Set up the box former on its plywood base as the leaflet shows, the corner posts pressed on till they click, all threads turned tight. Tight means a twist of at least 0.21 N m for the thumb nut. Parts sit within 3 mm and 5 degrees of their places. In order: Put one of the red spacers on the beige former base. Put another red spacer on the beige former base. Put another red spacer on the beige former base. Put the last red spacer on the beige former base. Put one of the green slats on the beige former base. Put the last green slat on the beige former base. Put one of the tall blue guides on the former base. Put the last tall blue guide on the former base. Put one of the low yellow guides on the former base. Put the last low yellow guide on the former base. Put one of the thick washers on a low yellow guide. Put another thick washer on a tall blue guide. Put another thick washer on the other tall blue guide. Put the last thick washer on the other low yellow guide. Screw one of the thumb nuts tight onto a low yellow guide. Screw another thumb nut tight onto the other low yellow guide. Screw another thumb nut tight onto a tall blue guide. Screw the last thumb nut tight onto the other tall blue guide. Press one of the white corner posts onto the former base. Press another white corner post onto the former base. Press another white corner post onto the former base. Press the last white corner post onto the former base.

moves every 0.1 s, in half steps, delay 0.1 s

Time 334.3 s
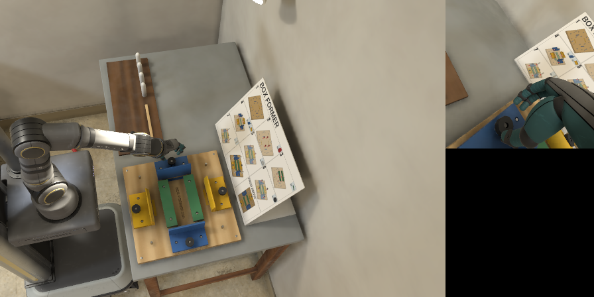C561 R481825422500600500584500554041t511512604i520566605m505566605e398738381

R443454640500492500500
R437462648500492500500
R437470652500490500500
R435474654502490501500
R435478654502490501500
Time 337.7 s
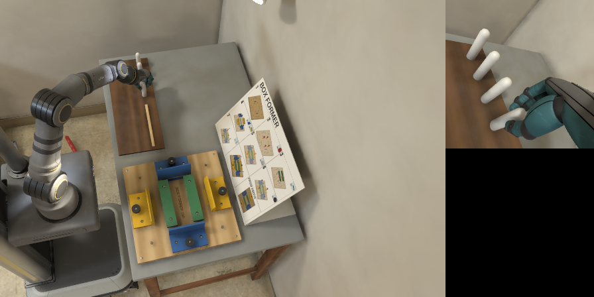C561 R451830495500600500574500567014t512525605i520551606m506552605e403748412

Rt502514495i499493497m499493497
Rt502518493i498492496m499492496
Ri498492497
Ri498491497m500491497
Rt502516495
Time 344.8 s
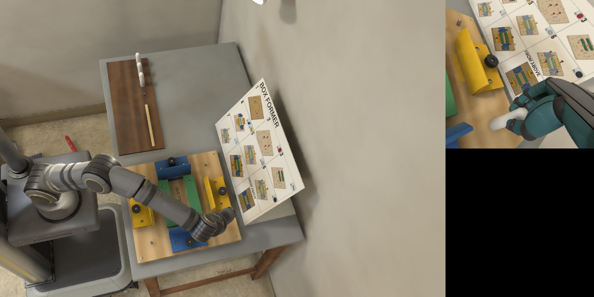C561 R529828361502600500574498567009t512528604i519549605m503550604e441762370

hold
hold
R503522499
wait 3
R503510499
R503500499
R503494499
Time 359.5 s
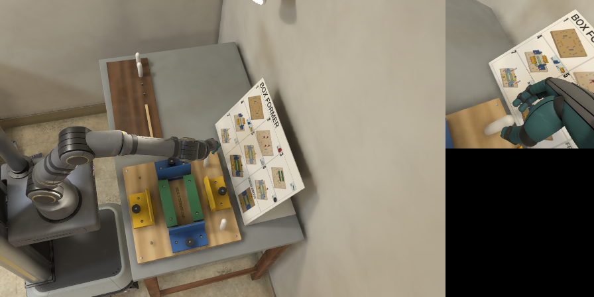C561 R513818420498600503574499567037t512514604i519564605m506564605e425747383

R428444604500492500500
R413464627499490502500
R404478636499490502500
R402486639498490499500
R402492639498490499500
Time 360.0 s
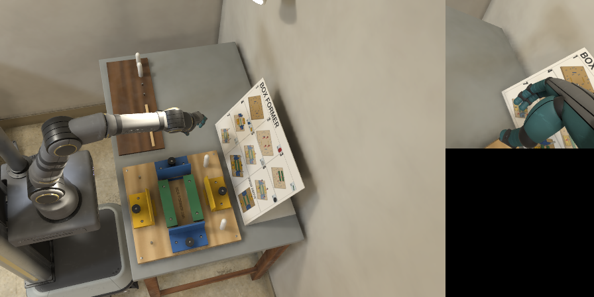C561 R497809443498600502570500571042t512512604i519566605m506566605e414742388

R402496639498488499500
R404496640500488500500
R403498642500488500500
R401500641500490500500
R401502641501490498500
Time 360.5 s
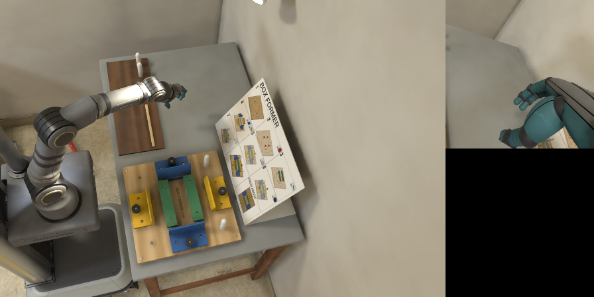C561 R481808467498600501565500576042t512512604i519566605m506566605e411742393

R401504641501490498500
R402506639501488498500
R402510639498488499500e490530575
R402514639498488499500
R403516637501490498500
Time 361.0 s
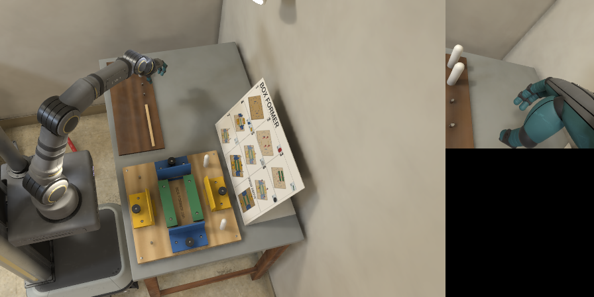C561 R460810497499600500559501581042t512512604i519566605m506566605e409747407

R411520626501490498500
R424526610501492498500
R442534584
R459538557501496498500
R476530532
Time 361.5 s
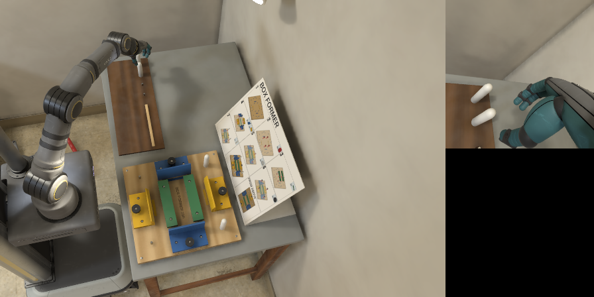C561 R446815517500600499555500584042t512512604i519566605m506566605e407756421

hold
hold
hold
hold
R503528499t500503500i501497500m500498500
R503554499t500509500i501492500m500492500
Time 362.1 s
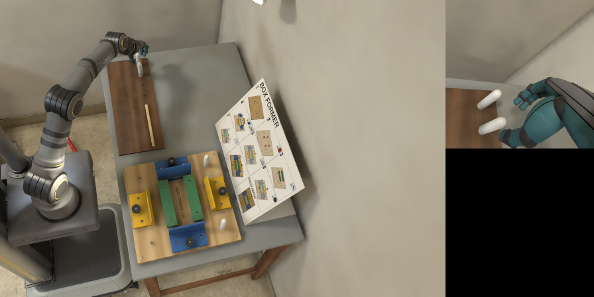C561 R445818519500600500554500584042t512512604i519566605m506566605e407757423

R503574499t500512500i500488500m500488500
R501572498t500511500i500487500m500488500
R501550498t500510500i500494500
R499530497t500503500i500495500m500495500
Rt500503500m500497500
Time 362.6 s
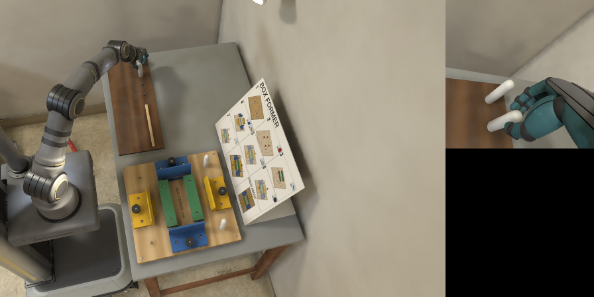C561 R445829519500600500554500584014t513525605i520552606m506553605e408760425

Rt500502499i499497499m500499499
Rt501510497i499495498m500496498
Rt502517494i499492497m499493497
Rt502518494i499491497m499493497
Rm499492497
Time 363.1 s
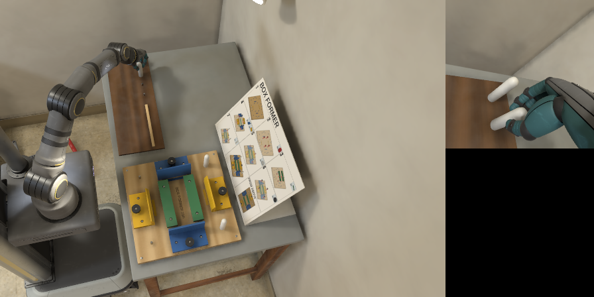C561 R445830519500600500554500584011t513527604i520550605m505551604e407760425

Ri498491497
hold
R501496498
R501474498
R503450495
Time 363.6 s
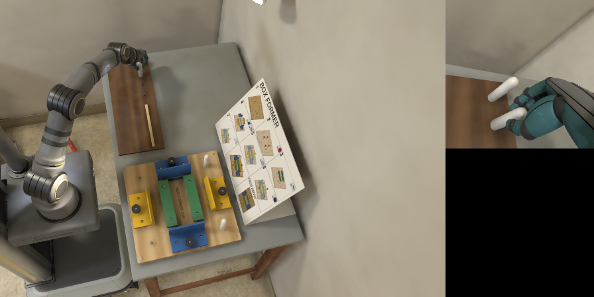C561 R445830519500600500554500584010t512527604i520550605m505550605e407760425

R512422479
R520408456
R536416418
R548432385
R557452360499500502500
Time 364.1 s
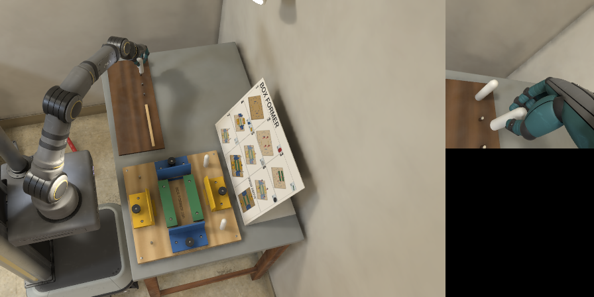C561 R448816512501600500554499584010t512528604i520550605m505550605e407754419

R561464348
R562474342
R561480341
R557484339
R556486338
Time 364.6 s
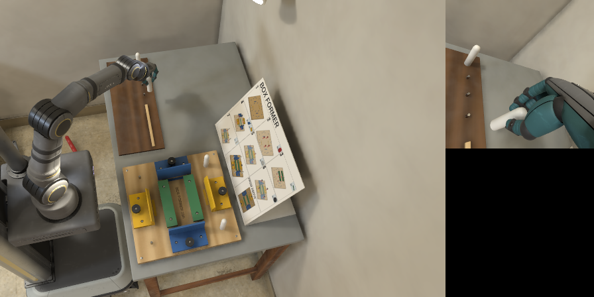C561 R459810484500600501554500584010t512528604i520550605m505550605e406743399

R552488335
R551490334
R546492334
R542492333
R536494331
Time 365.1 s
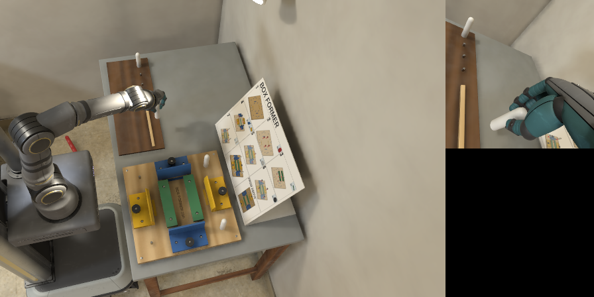C561 R469808453500600500554500584010t512528604i520550605m505550605e399738385

R531494331
R527496330
R522498330
R518500329
R514500329
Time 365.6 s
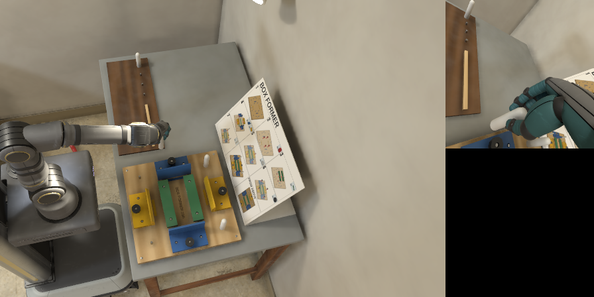C561 R474807422500600500554500584010t512528604i520550605m505550605e391737378

R508502330
R504502329
R501506330
R497508327
R495510328
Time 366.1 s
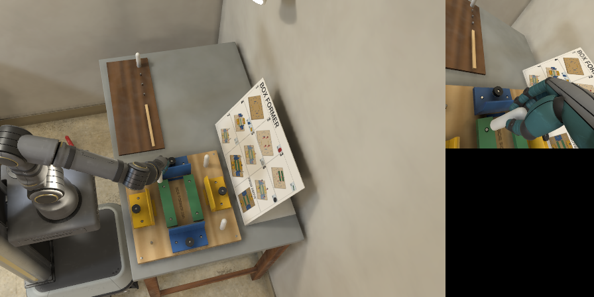C561 R475808387500600501554499584010t512528604i520550605m505550605e390737375

R492514329
R489518329t501517494i498490497
R487526335
R488536352
R489550380
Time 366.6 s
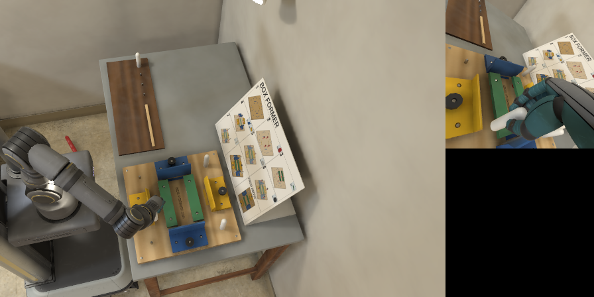C561 R473811358500600501554499584010t512528604i520550606m505550605e398738374

R493558421t501515494i498492496m501493497
R496560456t501514495i498492497m501494497
R498546482
Rt502516494
Rt502517494i499491497m499493497
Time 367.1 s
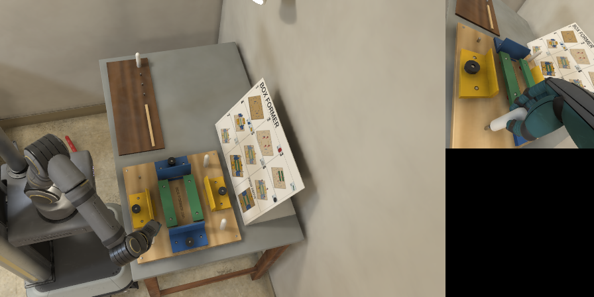C561 R472821345500600500554500584010t511527604i520550605m506551605e411741372

hold
Rm499492497
hold
hold
hold
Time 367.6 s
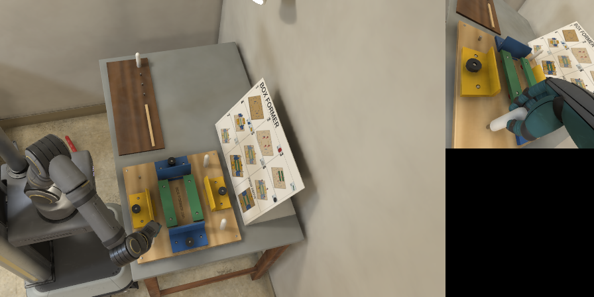C561 R471822345500600500554500584010t511528604i521549605m505551605e411741372

hold
R502500501t504516495
hold
hold
R500506500505500496500
R497510498507500493500t502514495i497492497m500494497
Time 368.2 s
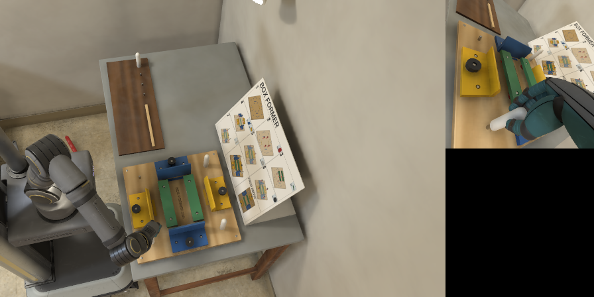C561 R472822345500600500554500584010t512527604i521550605m505550605e411741372

R497514498t502513495
R498514499t502513496
R500514500t502514495i499492497
R500516500t502517494i499491496
R500520500m499493498
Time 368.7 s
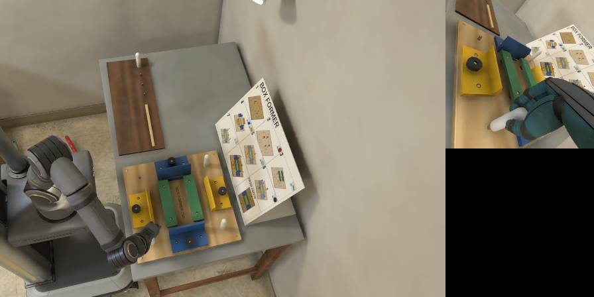C561 R471824345503600503554496584010t512527604i520550605m506550604e412741371

R500524500
R500524500t503517494i498491497m500493497
Rt503516494
R500522500
hold
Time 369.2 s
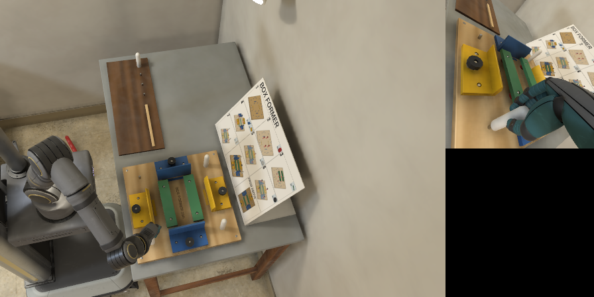C561 R471824345504600503554495584010t512529603i520550605m506551604e412741371

hold
R500500500
R500482500
R500478500
hold
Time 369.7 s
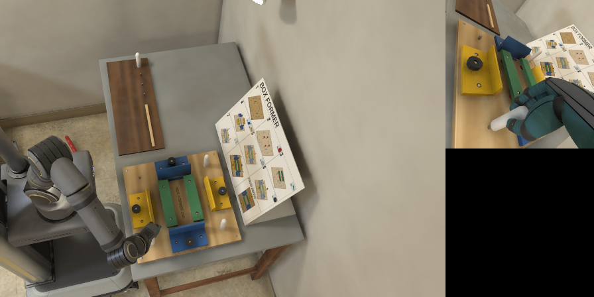C561 R471824345503600503554496584010t512528603i520551605m506552605e412741371

hold
R500494500
hold
hold
R500504500503500499500
R500510500504500501500
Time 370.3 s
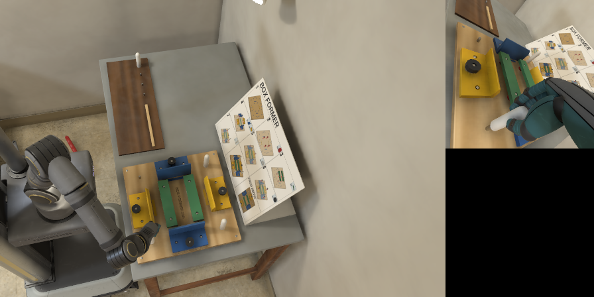C561 R471822345503600503554496584010t512528603i520551605m506551605e411741371

R498516499
R501516498
R501516498
R502516501e515506503
R500518500
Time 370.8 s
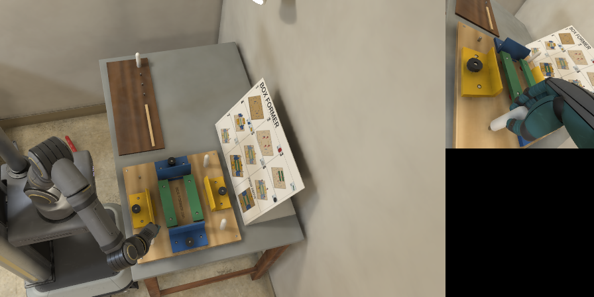C561 R471824345503600505554494584010t512528603i520551605m506551605e413742371

R500520500
hold
hold
hold
hold
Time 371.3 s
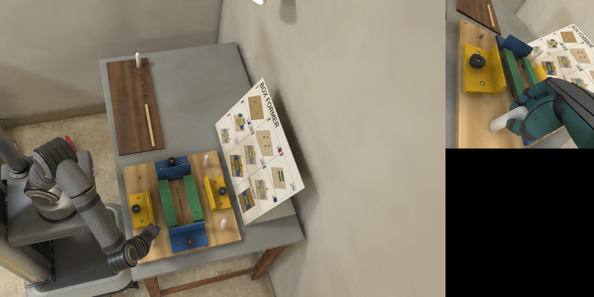C561 R471827345503600505554494584010t512528603i520551605m506551605e415743371

hold
R502504501t502521491i498487495m499489495
R502508501t503523491m499488495
R502512501
R500516500t503523490
R500520500
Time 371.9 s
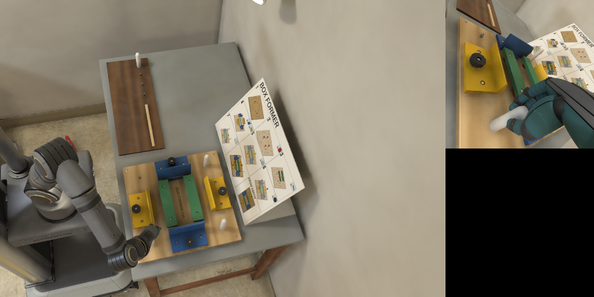C561 R471828345503600505554494584009t512529603i521550605m506551605e415743371

R500524500
R500524500
hold
hold
hold
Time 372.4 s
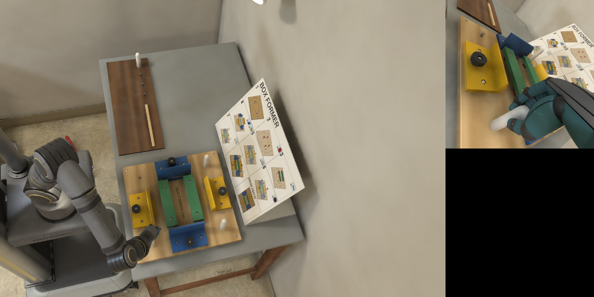C561 R471828345504600505554494584009t512529603i521550605m506551605e416743371

hold
R502510501
R502500501
R502494501
R502492501
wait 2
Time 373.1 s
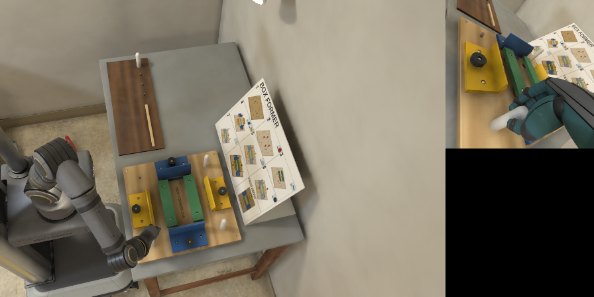C561 R471828345503600505555494584009t512529603i521550605m506551605e415743371

hold
R502494501t503518494i497490497m499491496
Rt501506498i499497499m500497499
Rt500499500i500501500m500501500
R502494501m500502500
R500492500t500499500i500502500m500502500
R500486500t500499500i500502500m500502500
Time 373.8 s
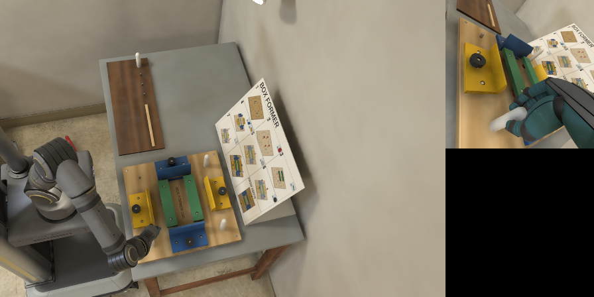C561 R471827345503600505554494584014t512526604i521551605m506553605e415742371

R500468500t500495500i500507500m500505500
R502444504t501488500i500512500m500510500
R503424524500498500500t501488501i499513500m500512500
R503416553
R506428595500496500500
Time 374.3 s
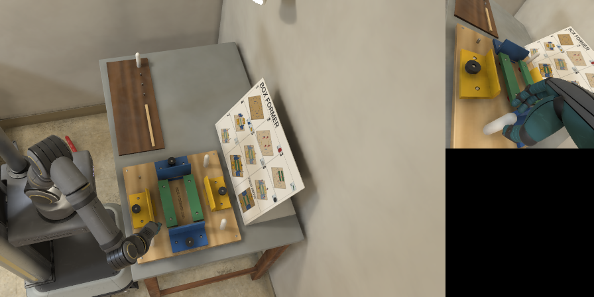C561 R471819347503600505554494584036t512515604i521564606m506564605e408740372

R509448631499494502500t500498500
R511468656499494502500
R510480668499492502500
R507486673
R506488675500492500500
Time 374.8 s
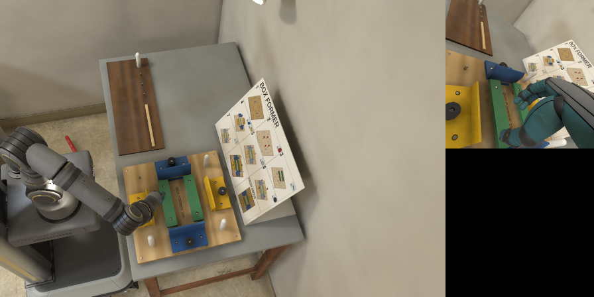C561 R473810372502600504551496586042t512512605i520567605m506567605e393738375

R503492675500492500500
R500494676500492500500
R496496675500492500500
R493496676500494500500
R489496675500494500500
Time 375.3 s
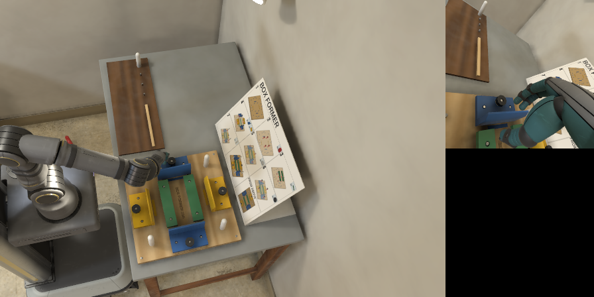C561 R473809405501600503547497588042t512512605i520567605m506567605e389737376

R487498674500494500500
R483500674500492500500
R480500674
R474500675500492500500
R470500675
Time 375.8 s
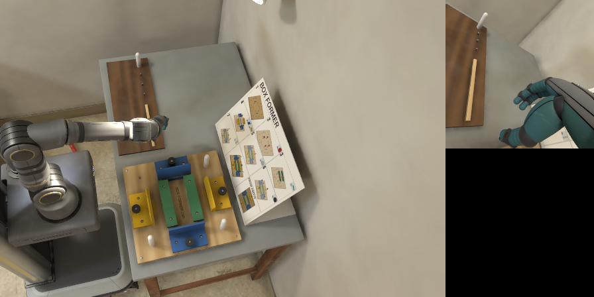C561 R471808435501600502543498590042t512512605i520567605m506567605e394737380

R464502673502492501500
R460504671502492501500
R457504669502492501500
R454506669500492500500
R450506669
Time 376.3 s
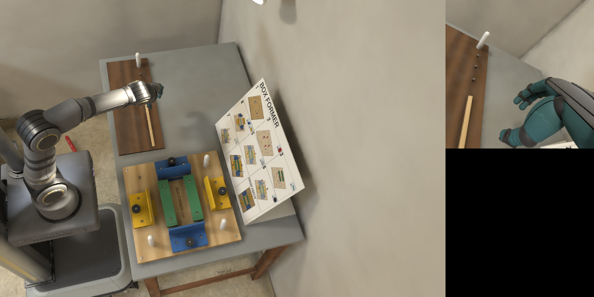C561 R463809470500600501538499592042t512512605i520567605m506567605e405740392

R448508667500494500500
R445510665500494500500
R442512663500492500500
R440516662
R439518659501494498500
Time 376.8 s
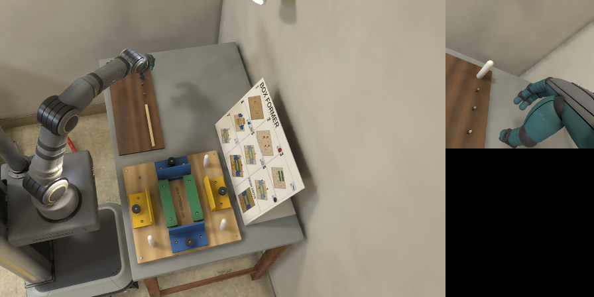C561 R453810502500600500534500594042t512512605i520567605m506567605e411749411

R443522647501494498500
R449526630501494498500
R462532600
R475536570
R485530540500498500500
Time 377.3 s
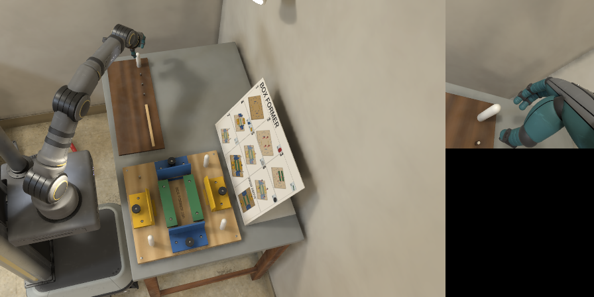C561 R443814528500600500531500595042t512512605i520567605m506567605e411766429

hold
hold
hold
hold
hold
